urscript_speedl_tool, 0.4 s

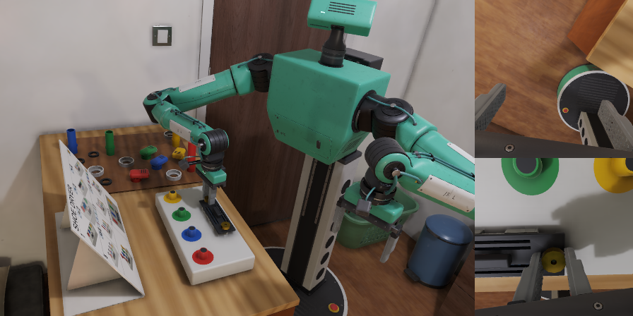R -14 746 1037, 0 100 1, -56 -1 83, 25. L 331 553 657, 1 100 0, -71 0 71, 110. Base. Camera 833, 5 49 87, 99 -11 0

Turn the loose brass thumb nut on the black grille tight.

speedl(in_tool([0.000, 0.000, -0.001, 0.02, 0.02, 0.98]), a=5) # right
rq_move(205) # right
speedl(in_tool([0.000, 0.000, 0.000, 0.00, 0.00, 0.00]), a=5) # left
rq_move(0) # left
set_base([0.000, 0.000, 0.000])
